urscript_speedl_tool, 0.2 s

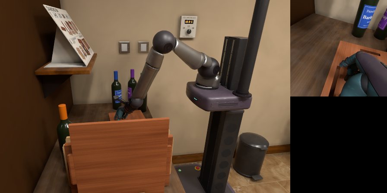R -169 570 1022, -45 89 -9, -19 0 98, 62, tips 15 -6 124, 15 99 126, 6 43 74, -10 40 66, -22 39 60. Base. Camera 631, 1 37 93, 100 -2 0

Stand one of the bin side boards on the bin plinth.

speedl(in_tool([0.045, -0.002, -0.110, 0.00, 0.00, 0.00]), a=5)
rq_move(91)
set_thumb([0.000, 0.000, 0.000])
set_index([0.000, 0.000, 0.000])
set_middle([0.000, 0.000, 0.000])
set_ring([0.000, 0.000, 0.000])
set_little([0.000, 0.000, 0.000])
set_base([0.000, 0.000, 0.00])
